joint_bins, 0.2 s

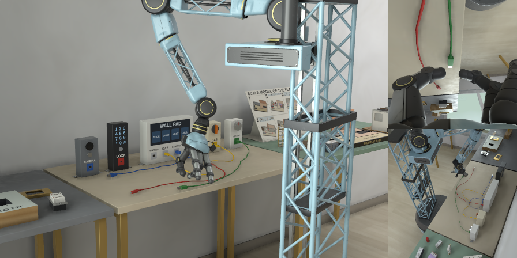R joints -21 79 4 132 -23 -45 -121, 344 237 51, 5 37 -93, -94 32 7, 27, tips 0 -26 158, 30 125 157, 0 24 160, -30 125 157. Torso joints 784. Base. Camera -912 1798 638, 60 -77 -20, -79 -62 1

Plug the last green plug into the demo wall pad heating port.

127 133 128 123 128 128 129 45 128 128 128 128 128 128 128 128 128 128 128 128 128 128 128 128
